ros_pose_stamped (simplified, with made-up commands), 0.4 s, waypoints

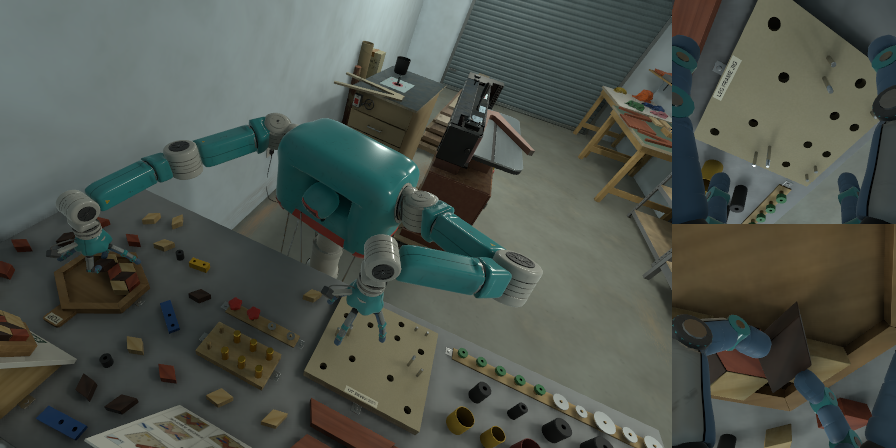R 628 -383 54, 0 0 -100, -74 -68 0, 27, tips 0 -20 112, 99 0 106, 0 19 112, -95 0 109. L 389 308 238, 0 0 -100, 0 -100 0, 126, tips 0 73 123, 73 0 123, 0 -73 123, -73 0 123. Base. Camera 833 408 893, -68 -33 -66, -57 80 19
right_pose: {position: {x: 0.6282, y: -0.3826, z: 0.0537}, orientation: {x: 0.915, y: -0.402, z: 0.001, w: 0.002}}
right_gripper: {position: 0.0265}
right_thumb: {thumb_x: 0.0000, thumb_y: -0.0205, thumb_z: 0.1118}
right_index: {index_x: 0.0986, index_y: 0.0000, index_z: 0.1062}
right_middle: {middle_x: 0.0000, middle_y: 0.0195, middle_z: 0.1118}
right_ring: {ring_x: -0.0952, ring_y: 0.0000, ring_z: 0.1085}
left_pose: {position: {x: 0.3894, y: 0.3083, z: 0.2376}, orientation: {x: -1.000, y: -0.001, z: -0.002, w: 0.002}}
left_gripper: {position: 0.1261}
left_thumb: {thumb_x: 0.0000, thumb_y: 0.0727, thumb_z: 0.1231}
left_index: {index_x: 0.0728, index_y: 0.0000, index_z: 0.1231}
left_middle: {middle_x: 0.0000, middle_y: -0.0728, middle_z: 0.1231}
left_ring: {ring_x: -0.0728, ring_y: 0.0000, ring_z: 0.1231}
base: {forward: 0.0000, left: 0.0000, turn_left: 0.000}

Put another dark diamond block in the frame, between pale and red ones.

right_pose: {position: {x: 0.6243, y: -0.3805, z: 0.0457}, orientation: {x: 0.915, y: -0.403, z: 0.000, w: 0.000}}
right_gripper: {position: 0.0117}
right_thumb: {thumb_x: 0.0000, thumb_y: -0.0084, thumb_z: 0.1037}
right_index: {index_x: 0.0987, index_y: 0.0000, index_z: 0.1065}
right_middle: {middle_x: 0.0000, middle_y: 0.0021, middle_z: 0.1001}
right_ring: {ring_x: -0.0956, ring_y: 0.0000, ring_z: 0.1082}
left_pose: {position: {x: 0.3890, y: 0.3079, z: 0.2373}, orientation: {x: -1.000, y: -0.001, z: 0.000, w: 0.000}}
